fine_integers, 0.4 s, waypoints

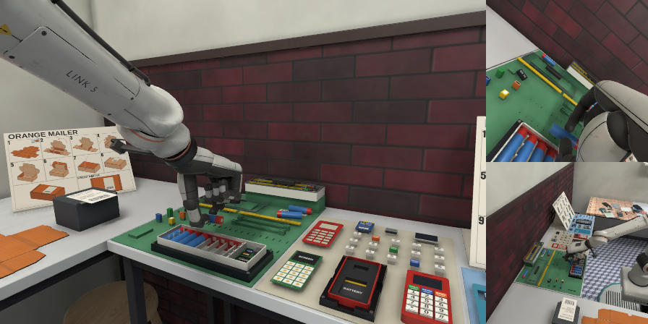R 591 132 50, 13 -3 -99, 99 6 13, 3, tips 24 49 155, 26 83 156, 10 64 89, -15 60 80, -31 59 72. Base. Camera 97 -271 309, 83 53 -20, 53 -85 -3
59054,13174,5021,20797,21942,1115,279,2445,4903,15476,2551,8257,15649,954,6367,8852,-1459,6037,7980,-3142,5946,7233,0,0,0

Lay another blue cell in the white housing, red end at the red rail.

58582,12816,5038,18507,23928,1487,0,2538,5675,15151,2657,7550,15319,954,6370,8842,-1405,5986,8037,-3083,5942,7215,2,-3,-1
